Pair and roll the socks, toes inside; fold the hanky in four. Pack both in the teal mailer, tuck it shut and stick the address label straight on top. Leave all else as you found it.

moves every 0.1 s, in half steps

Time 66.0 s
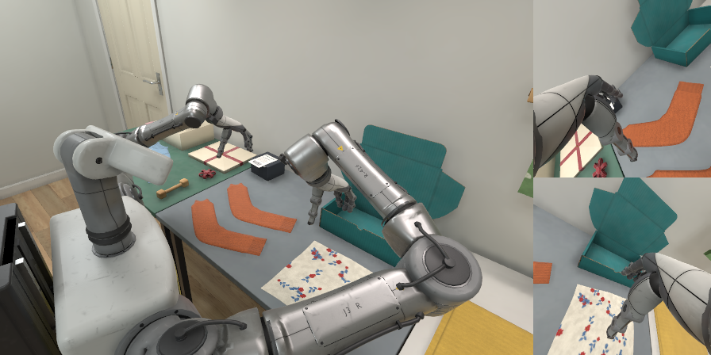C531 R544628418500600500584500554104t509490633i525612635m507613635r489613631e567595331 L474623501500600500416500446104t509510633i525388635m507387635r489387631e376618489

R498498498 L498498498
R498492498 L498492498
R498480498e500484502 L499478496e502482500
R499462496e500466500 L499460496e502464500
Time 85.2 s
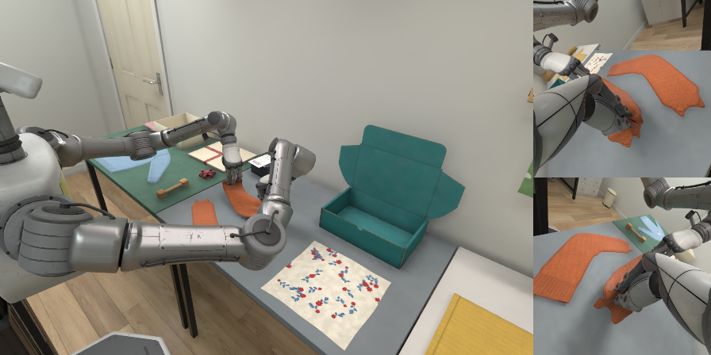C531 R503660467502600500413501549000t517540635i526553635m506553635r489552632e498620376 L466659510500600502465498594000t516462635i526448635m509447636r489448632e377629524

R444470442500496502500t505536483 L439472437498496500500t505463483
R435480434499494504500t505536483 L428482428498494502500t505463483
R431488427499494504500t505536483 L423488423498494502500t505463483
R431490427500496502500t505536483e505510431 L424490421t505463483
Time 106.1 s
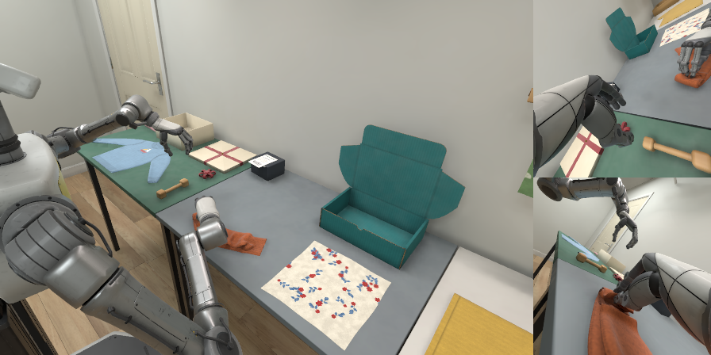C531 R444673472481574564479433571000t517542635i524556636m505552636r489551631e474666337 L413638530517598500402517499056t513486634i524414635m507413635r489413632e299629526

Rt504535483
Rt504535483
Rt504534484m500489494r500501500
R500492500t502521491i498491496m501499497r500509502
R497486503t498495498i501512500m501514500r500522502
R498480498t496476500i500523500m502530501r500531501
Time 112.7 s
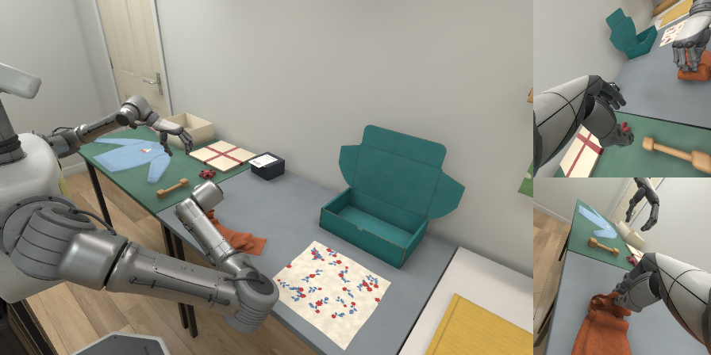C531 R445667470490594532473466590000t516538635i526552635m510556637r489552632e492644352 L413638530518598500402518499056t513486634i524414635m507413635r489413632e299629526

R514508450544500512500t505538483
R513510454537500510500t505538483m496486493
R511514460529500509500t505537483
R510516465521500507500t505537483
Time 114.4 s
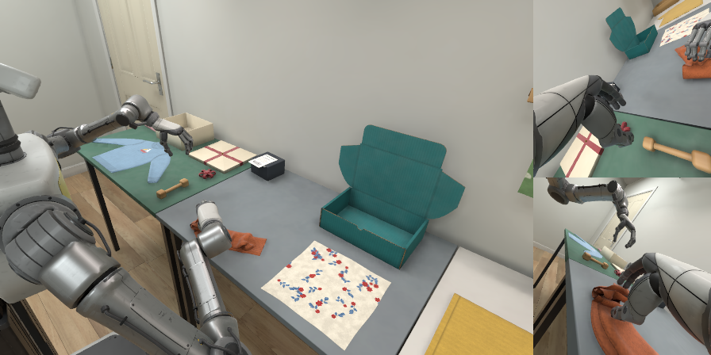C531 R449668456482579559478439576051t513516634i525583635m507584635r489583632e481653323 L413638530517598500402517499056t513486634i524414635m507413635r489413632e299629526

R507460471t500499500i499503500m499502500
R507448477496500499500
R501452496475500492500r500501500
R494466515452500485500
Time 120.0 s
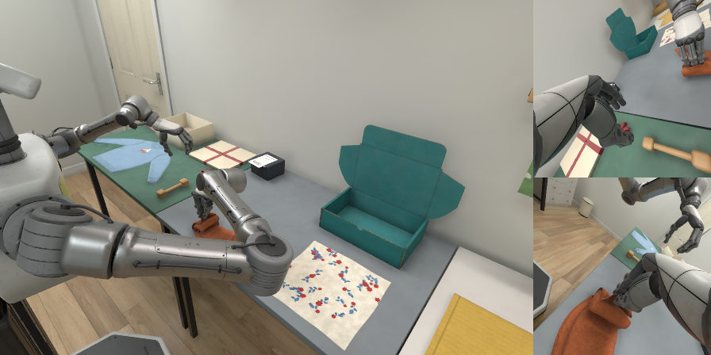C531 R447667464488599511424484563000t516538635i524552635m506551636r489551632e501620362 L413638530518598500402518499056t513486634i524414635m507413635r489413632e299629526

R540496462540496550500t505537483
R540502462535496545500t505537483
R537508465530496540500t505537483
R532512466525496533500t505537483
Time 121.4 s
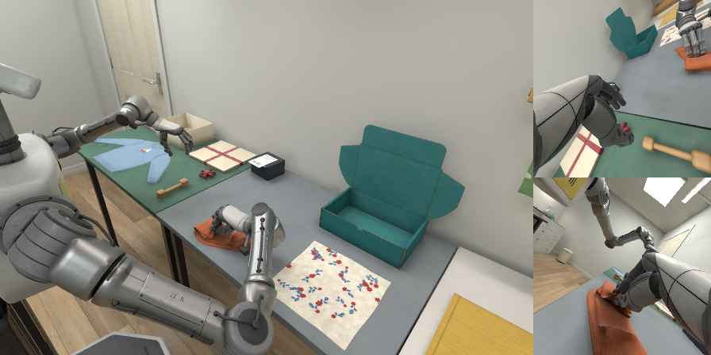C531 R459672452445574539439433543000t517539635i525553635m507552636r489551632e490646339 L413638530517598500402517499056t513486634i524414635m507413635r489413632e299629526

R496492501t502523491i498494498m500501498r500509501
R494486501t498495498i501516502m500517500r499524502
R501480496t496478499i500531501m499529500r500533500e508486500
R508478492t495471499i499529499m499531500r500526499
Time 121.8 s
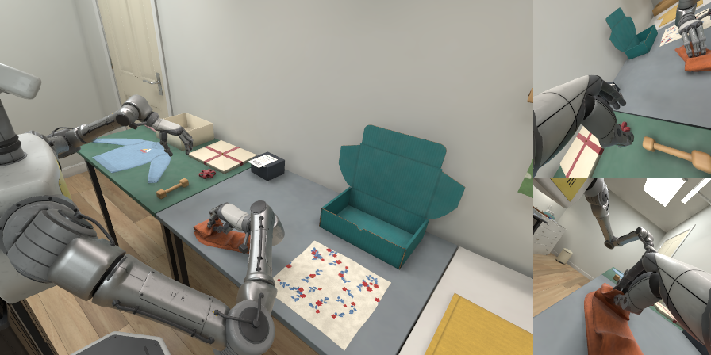C531 R459670452445574539439433543014t516536634i526566637m507566636r488572633e490645339 L413638530517598500402517499056t513486634i524414635m507413635r489413632e299629526

R518470486i498518498m499519499
R523464481t499491499i499509498m499509499r500506499
R525456479t500499501i500503500
R521454482497500497500
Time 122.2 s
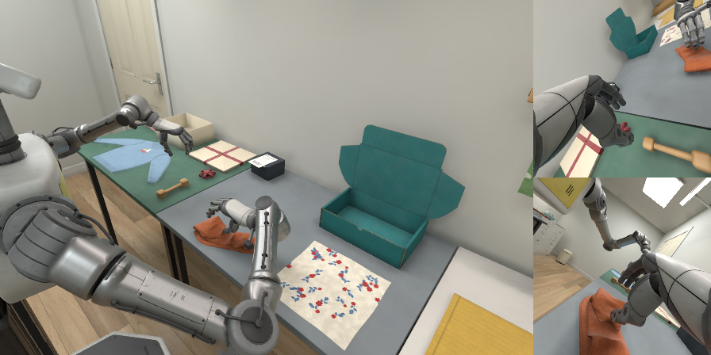C531 R463664449445574539439433543056t513514633i525585635m506586635r489587631e492641336 L413638530517598500402517499056t513486634i524414635m507413635r489413632e299629526

R501460496483500476500
R481470512466500453500t500501500e549392530
R466476521459500439500e553370557
R462480524457500437500e541378581
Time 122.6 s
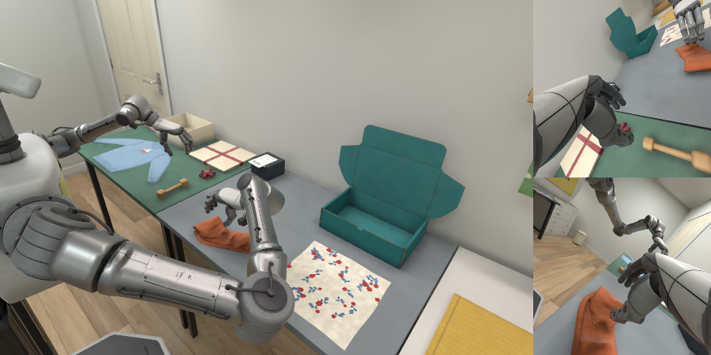C531 R463657449463589525427455552055t513515634i525586636m506587635r489588631e501622341 L413638530517598500402517499056t513486634i524414635m507413635r489413632e299629526

R450488532459502439500
R437496543460504444500
R420508553463506446500
R413516558466508451500
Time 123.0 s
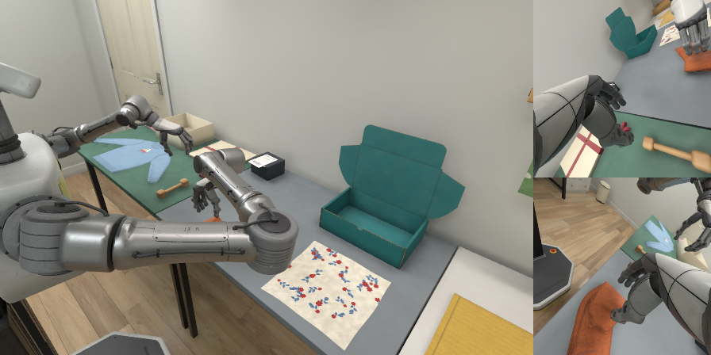C531 R451657457508599493420511559055t513515634i525586636m506587635r489588631e503605368 L413638530517598500402517499056t513486634i524414635m507413635r489413632e299629526

R438512539479506466500
R474504515
hold
hold
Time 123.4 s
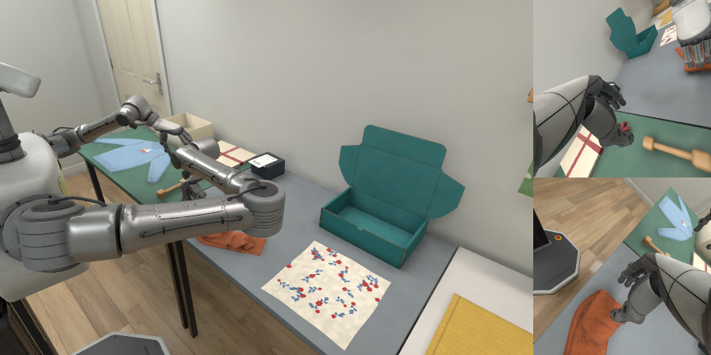C531 R444659462522596483425528560055t513515634i525586636m506587635r489588631e499601383 L413638530517598500402517499056t513486634i524414635m507413635r489413632e300629526

R498498498
hold
R496498501
R496498499
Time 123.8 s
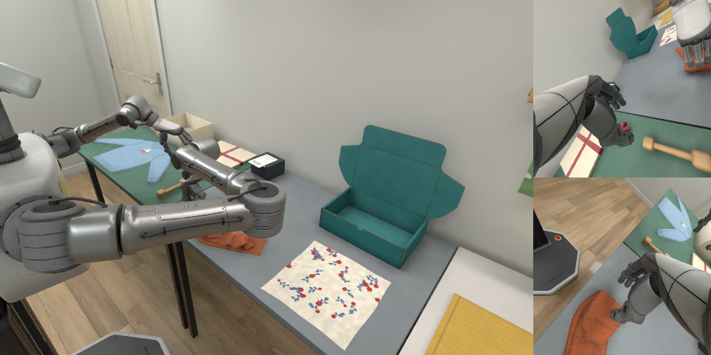C531 R444659463522596483425528560055t513515634i525586636m506587635r489588631e499601383 L413639530518598500402518499056t513486634i524414635m507413635r489413632e299629526

hold
hold
R500500498
hold
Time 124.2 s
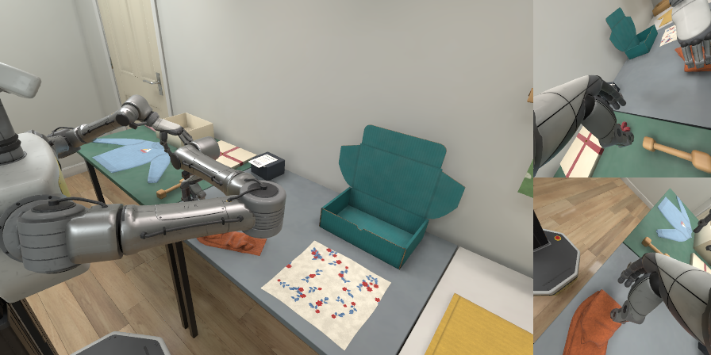C531 R444659463522596483425528560055t513515634i525586636m506587635r489588631e499601384 L413638530517598500402517499056t513486634i524414635m507413635r489413632e299629526

R500510500498502500500t500503500i500497500m500498501r500497500
R500534502494510492500t501505500i500495500m500496501r500495500
R501556504489516487500i500494500m500495500r500495500
R499562506487518485500t501505500i500494500m500494500r500495500
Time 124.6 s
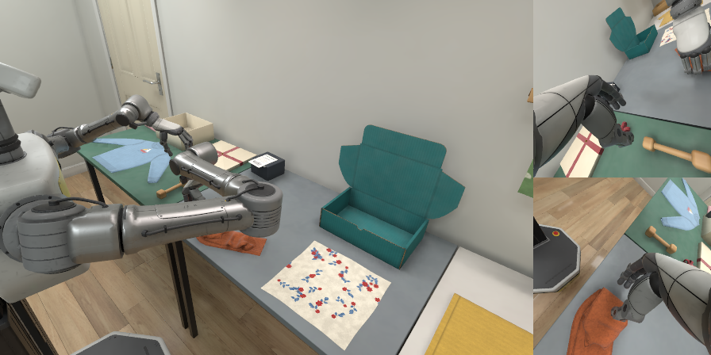C531 R444667463526593475431536563046t513520634i525581636m506583635r489583631e497604387 L413638530517598500402517499056t513486634i524414635m507413635r489413632e299629526

R501556504491516488500t501504500i500494500m500494500r500495500
R503542497495510493500t501504500i500494500m500495500r500495500
R506528491497504495500t501504500i500494500m500494500r500495500
R506512491495500495500t501504500i500493500m500494500r500495500
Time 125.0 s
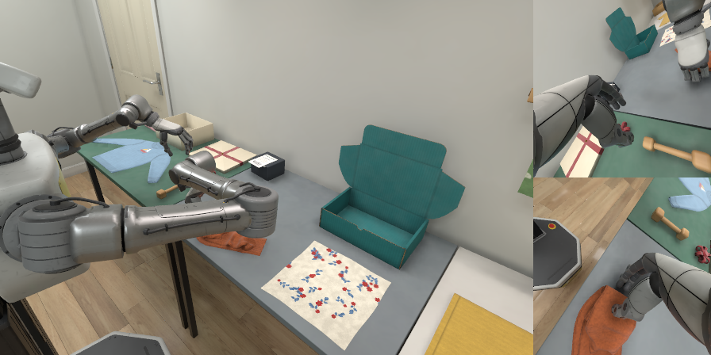C531 R445675463529590469438543566034t514524634i525574636m506576636r489577631e495608390 L413638530517598500402517499056t513486634i524414635m507413635r489413632e299629526

R504504493492500492500t501504500i500493500m500495500r500495500
R501500494489500487500t501505500i500493500m500494500r500495500
R501500496487500485500t501505500i500493500m500494500r500495500
R501500496483500484500t501505500i500493500m500494500r500495500
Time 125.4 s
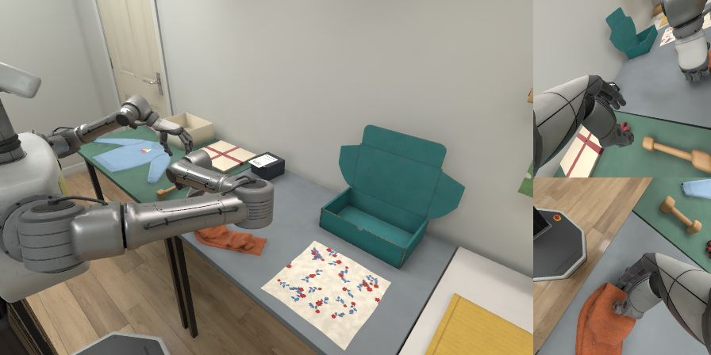C531 R446675462537585461442553561021t515530634i525565636m506569636r489571631e493606395 L413639530517598500402517499056t513486634i524414635m507413635r489413632e299629526

R501500494480500481500t501505500i500493500m500494500r500495500
R501502494475500476500t501504500i500493500m500494500r500495500
R501504496475498476500t501505500i500493499m500494500r500495500
R501504496482498481500t501505500i500492499m500494500r500495500
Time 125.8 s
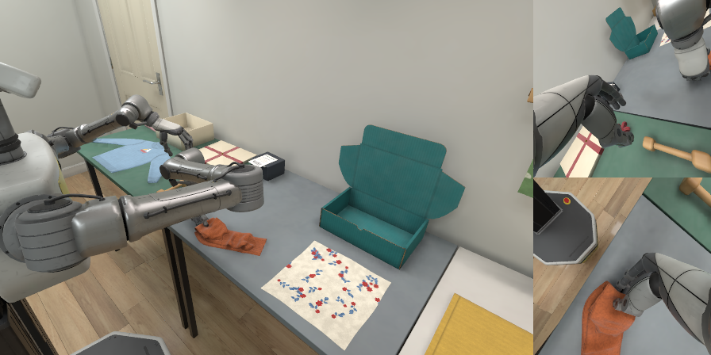C531 R447676461548572450450570552009t516534634i525558636m506561635r489565631e487602406 L413638530517598500402517499056t513486634i524414635m507413635r489413632e299629526

R503504495490500490500t501505500i499493499m500495500r500495500
R504504493t501505500m500495500r500495500
R503504495t501506500i499496499m500495500r500495500
R501504494t501508500m500495500r500495500
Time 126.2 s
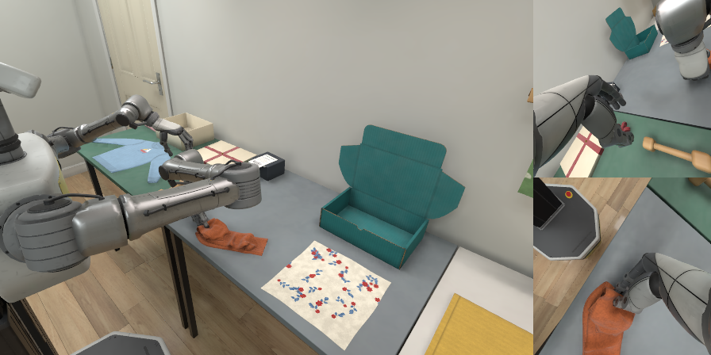C531 R448676460551567446454574549002t516537636i525554636m506555636r489558632e485602408 L413638530517598500402517499056t513486634i524414635m507413635r489413632e300629526

R504494493510498510500t501507498m500498499r500494500
R513474487533492534500t503521493i497489496m500494497r500494500
R523458479555488556500t504533486i495483492m499490494
R533452471563488566500t505539483i494480491m499487494e578534311
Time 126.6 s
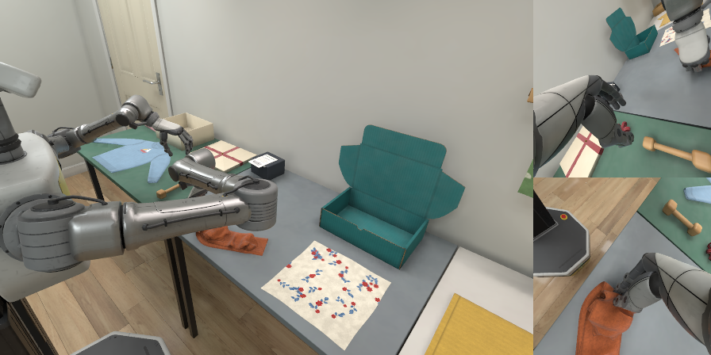C531 R449673459537586464437551559000t516538635i525552635m507555636r489553632e495604391 L413639531518598500402518499056t513486634i524414635m507413635r489413632e300629526

R538458470560488567500t505538483e553544315
R541464473557486566500t505537483e529550328
R543472473551486563500t505537483
R547480474546488560500t505537483
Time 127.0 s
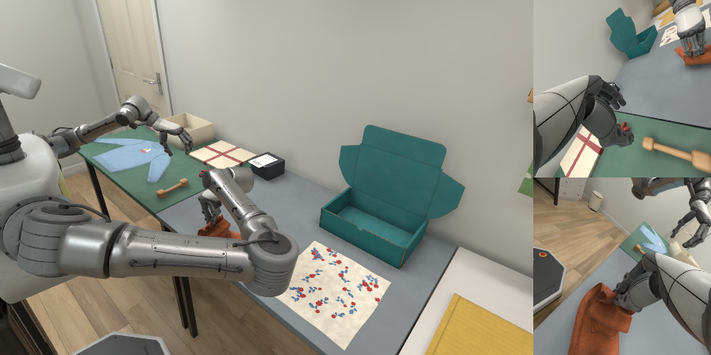C531 R455666455495600504421493561000t517539635i526553635m508556637r489552632e503613356 L413638530518598500402518499056t513486634i524414635m507413635r489413632e299629526

R547488474540488556500t505537483
R547496474535486553500t505537483
R545502475530486548500t505536483
R540508478524486540500t505536483
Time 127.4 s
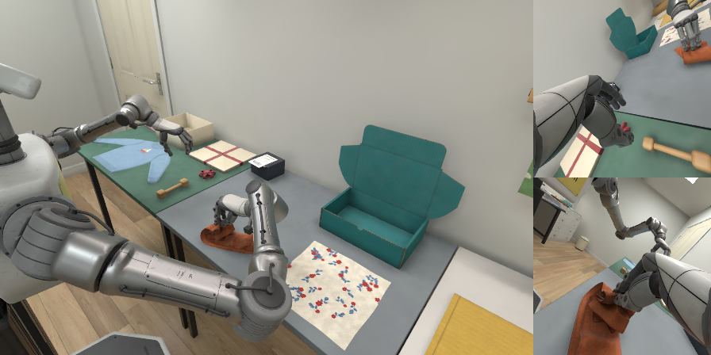C531 R464664451458587526426451546000t517540635i526553635m508556637r489552632e499629343 L413638530518598500402518499056t513486634i524414635m507413635r489413632e299629526

R536512479520486531500t505536483
R531518482513486524500t505536483
R526522485509486516500t505536483
R521522488504484509500t505536483
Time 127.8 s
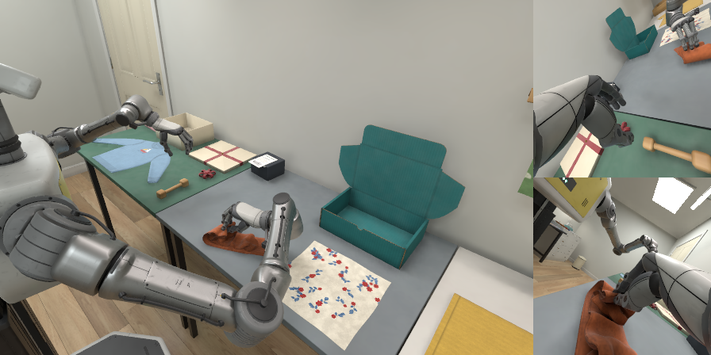C531 R470667448441575530433434533000t517540635i525553635m508556637r489552632e495638345 L413638530517598500402517499056t513486634i524414635m507413635r489413632e299629526

R516520491501486504500t505536483
Rt505536483
Rt505536483
Rt505536483
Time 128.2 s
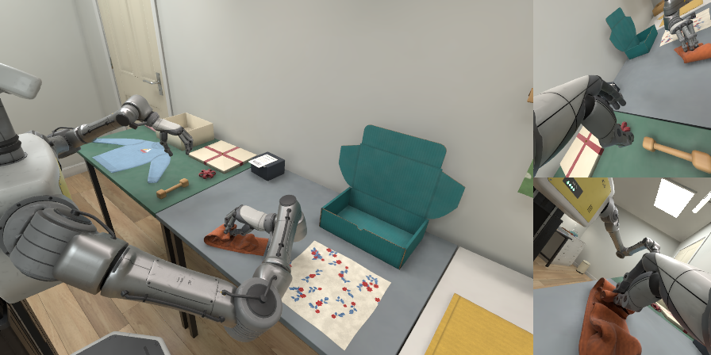C531 R472670447438574527432432529000t517540635i525553635m508556637r489552632e494640348 L413638530517598500402517499056t513486634i524414635m507413635r489413632e299629526

Rt505536483
Rt505536483
R500500498t505536483
R503500497t505536483
R503500497t505536483
Rt505536483
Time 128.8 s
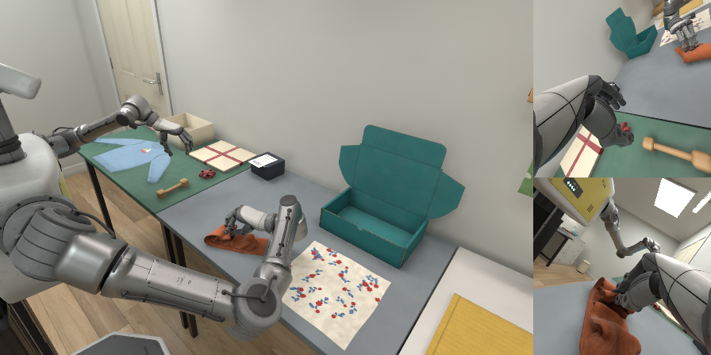C531 R472670447438574527432433529000t517540635i525553635m508556637r489552632e494640348 L413638530517598500402517499056t513486634i524414635m507413635r489413632e299629526

Rt505536483
Rt505536483
Rt505536483
R496494499t503530487i496486494m498492494r500504501
R494488501t500507496i499506500m499510500r500515502
R498484498t496481500i501529502m499528501r500526501
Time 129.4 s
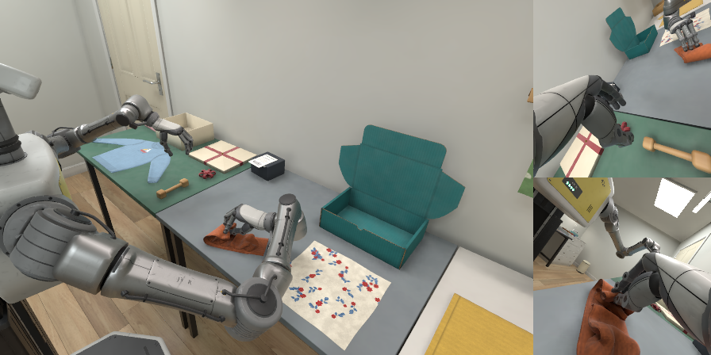C531 R471669447438574527432433529000t517542634i528556636m507561637r489560633e494639348 L413638530517598500402517499056t513486634i524414635m507413635r489413632e299629526

R508480494t496474500i498531501m499527499r500527500e508484500
R517474489t495469500i498526499m499521498r500517499
R524466487t498486499i497513498r500509498
R526460485i498505499r500507499
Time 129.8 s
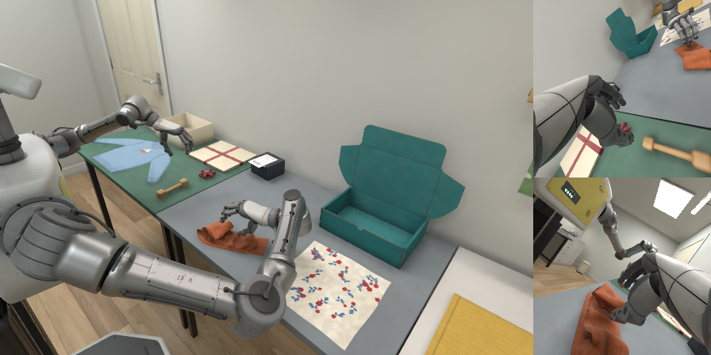C531 R475663445438574527432433529056t513514634i525586635m506586635r489583632e496636347 L413638530517598500402517499056t513486634i524414635m507413635r489413632e299629526

R526454485t500501500r500505499
R512456492492500482500
R489466504481500457500
R469474509475500439500e530410505
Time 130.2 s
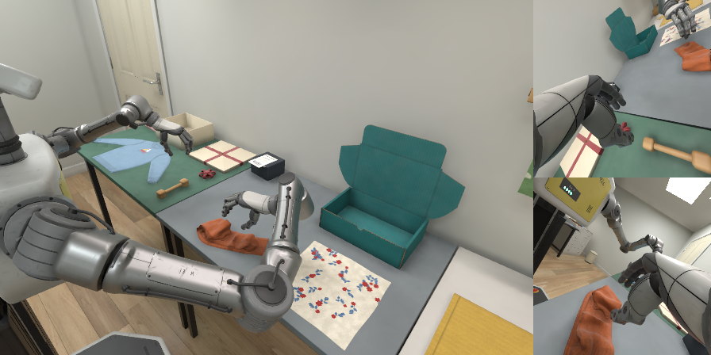C531 R477656445454586520421450534056t513515634i524587635m506587635r489587631e499627346 L413638530517598500402517499056t513486634i524414635m507413635r489413632e299629526

R462478514472500434500e527404516
R453484516472504434500
R444492522472508436500
R425504530469514438500
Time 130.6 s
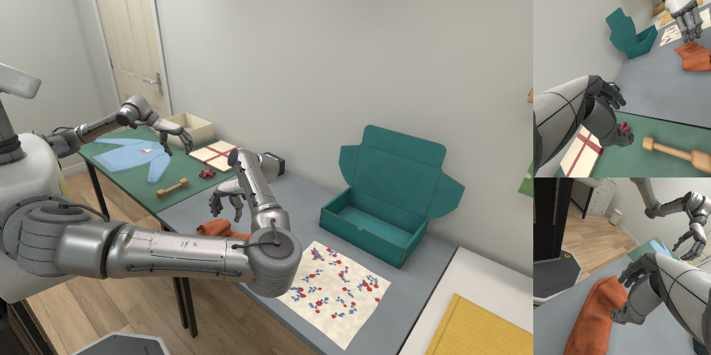C531 R469655448498600500410499543056t513515634i524587635m506587635r489587631e504609352 L413638530517598500402517499056t513486634i524414635m507413635r489413632e299629526

R407516538469520439500
R421516531478518454500
R460508515493510478500
R490502500499502494500
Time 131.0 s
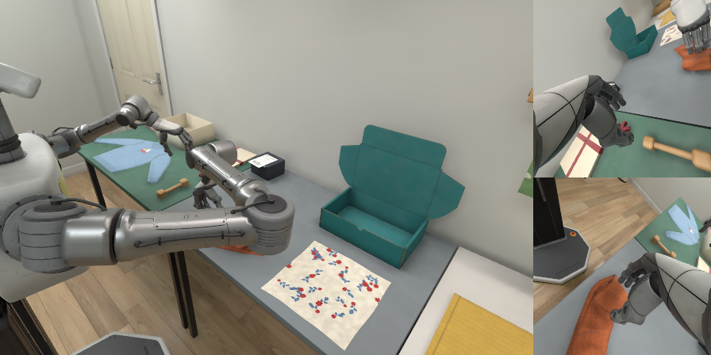C531 R457657453524596485418528550056t513515634i525587635m506587635r489587631e503601370 L413639531517598500402517499056t513486634i524414635m507413635r489413632e300629526

R499500494502500500500
hold
hold
hold
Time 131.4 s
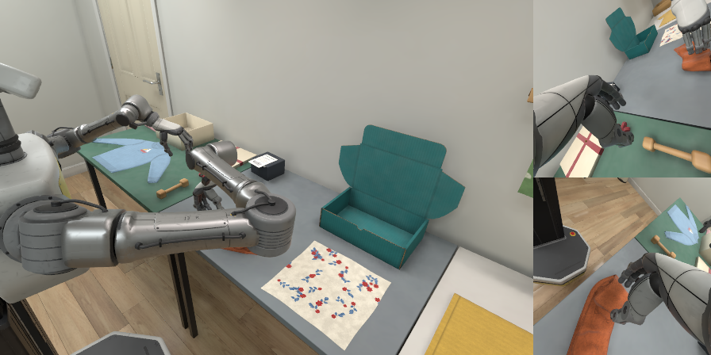C531 R457658453524596486418528550056t513515634i525587635m506587635r489587631e503601370 L413638530517598500402517499056t513486634i524414635m507413635r489413632e299629526

hold
hold
hold
R498498498
hold
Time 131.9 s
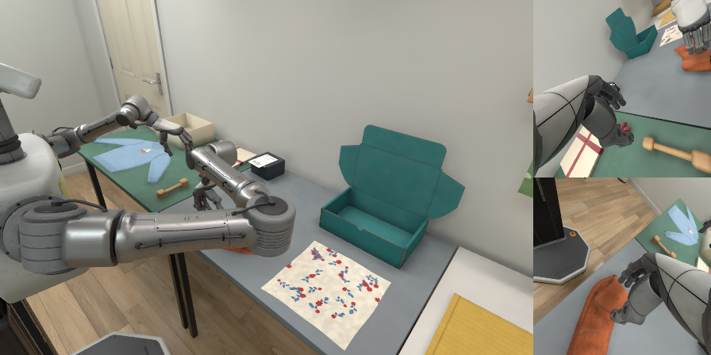C531 R457658453524596486418528550056t513515634i525587635m506587635r489587631e503601370 L413638530517598500402517499056t513486634i524414635m507413635r489413632e299629526

hold
R521524490514508520500t500498500i500502500m500502500r500502500
R537544484524514536500t499496500i500504500m500504500r500504500
R535538481520512529500
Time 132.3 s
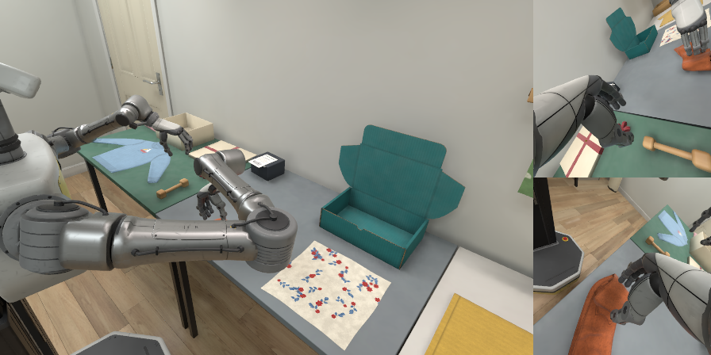C531 R459661453515598491418518554057t513514634i525588635m506588635r489588631e504608361 L413639531518598500402518499056t513486634i524414635m507413635r489413632e299629526

hold
hold
hold
hold
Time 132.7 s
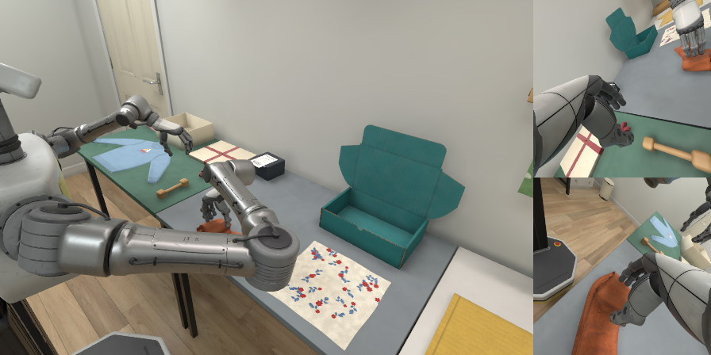C531 R462664452506600496419507558063t512511634i525591635m506590635r489591631e503610357 L413639530518598500402518499056t513486634i524414635m507413635r489413632e299629526

R501500496
hold
R501500494
hold
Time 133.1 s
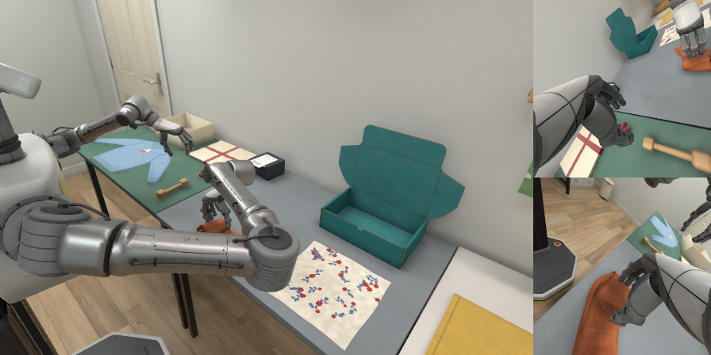C531 R462664451506600496419507558063t512511634i525591635m506590635r489591631e503610356 L413638530517598500402517499056t513486634i524414635m507413635r489413632e299629526

hold
hold
R498516498t501504500i500497500m500497500r500496500
R498532498t501506500i500495500m500495500r500495500
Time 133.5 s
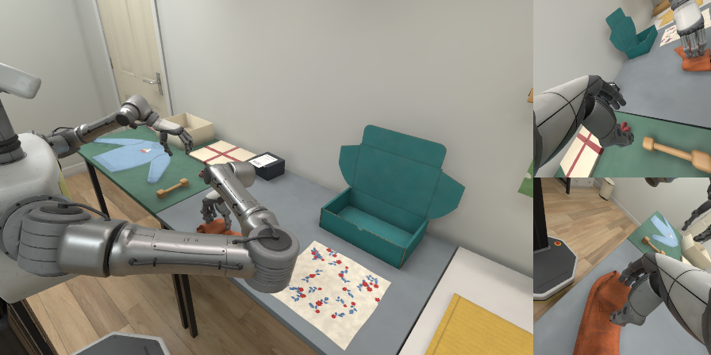C531 R462667451506600496419507558061t512512634i525589635m506589635r489589631e503611356 L413638530517598500402517499056t513486634i524414635m507413635r489413632e299629526

R498538498r500495500
R500534498t501504500i500495500m500495500r500495500
R500528498t501504500i500495500m500495500r500495500
R500520498i500495500m500495500r500495500
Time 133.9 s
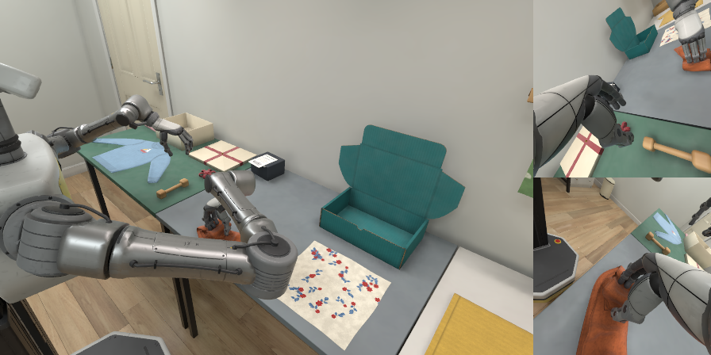C531 R462673451506600496419507558048t513518634i525583635m506583635r489583631e502615356 L413638530517598500402517499056t513486634i524414635m507413635r489413632e299629526

R498512498498500498500t501504500i500495500m500495500r500495500
R498504498497500497500t501504500i500495500m500495500r500495500
R498500500497500495500i500495500m500495500r500495500
R498500500497500493500t501504500i500495500m500495500r500495500
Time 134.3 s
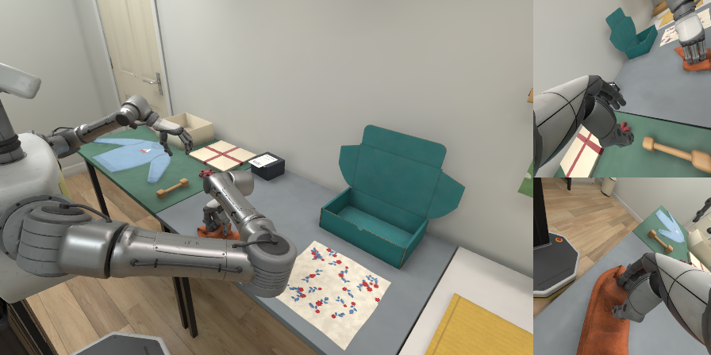C531 R462674451508599494419510557039t514522634i525577635m506577635r489577631e502616358 L413639530517598500402517499056t513486634i524414635m507413635r489413632e299629526

R498500498495500493500t501504500i500495500m500495500r500495500
R498500498495500495500i500495500m500495500r500495500
R498500500497500495500t501504500i500495500m500495500r500495500
R498500500497500493500t501504500i500495500m500495500r500495500
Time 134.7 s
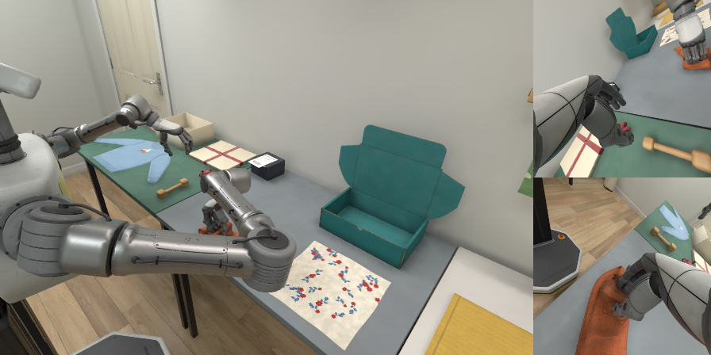C531 R462674452512599492419515557028t515527634i525572636m506571635r489571631e502615360 L413639530517598500402517499056t513486634i524414635m507413635r489413632e299629526

R498500498495500493500i500495500m500495500r500495500
R498500498495500495500t501504500i500495500m500495500r500495500
R498500500495500495500t501504500i500495500m500495500r500495500
R498500500497500493500t501504500i500495500m500495500r500495500
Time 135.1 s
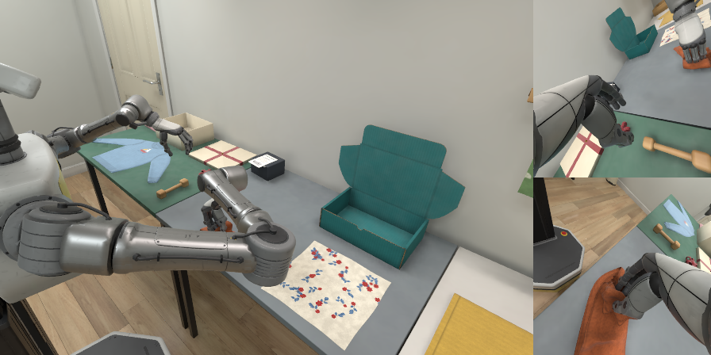C531 R461674452516598488420520557018t515531634i525566636m506565635r489565631e502614363 L413638530517598500402517499056t513486634i524414635m507413635r489413632e299629526

R498500500497500493500t501504500i500494500m500495500r500495500
Rt501504500i500494500m500495500r500495500
R495492505506504508500t501505500i500494500m500495500r500495500
R490482510515506522500t501505500i500493499m500495500r500495500
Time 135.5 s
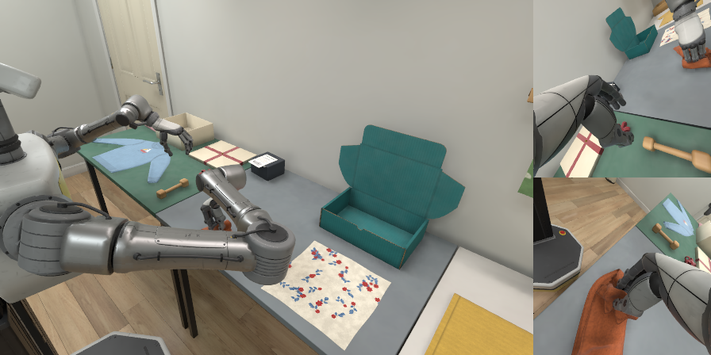C531 R460674453514598490421517558009t516534634i525560636m506559636r489559631e502614363 L413639530517598500402517499056t513486634i524414635m507413635r489413632e299629526

R487478513522508530500t501505500i500493499m500495500r500495500
R488478516526508531500t501506500i500493499m500495500r500495500e498524463
R486482515526508531500t501507500m500494499r500495500
R486486517524510530500t501506500i499495499m500494499
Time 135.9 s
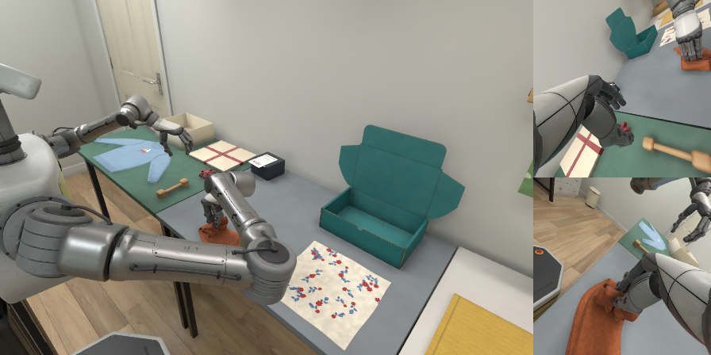C531 R457669457493599507423490563004t516535636i526556636m506556637r489553631e502619356 L413638530518598500402518499056t513486634i524414635m507413635r489413632e299629526

R483490519526510531500t502517495i497491497m500494497
R483494521526508529500t504530489i495484494m499490495
R481500518526508529500t505539482i494479490m499487492
R482504516526508529500t505538483m499486493
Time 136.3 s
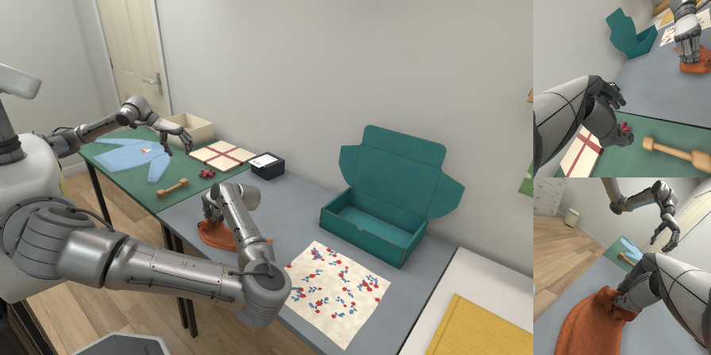C531 R452669462474593525432464564001t516538635i523555636m506555637r489551631e499629350 L413638530518598500402518499056t513486634i524414635m507413635r489413632e299629526

R487508511526508529500t505537483
R492514506527506527500t505537483
R500522498527502527500t505536483
R509528490523502524500t505536483
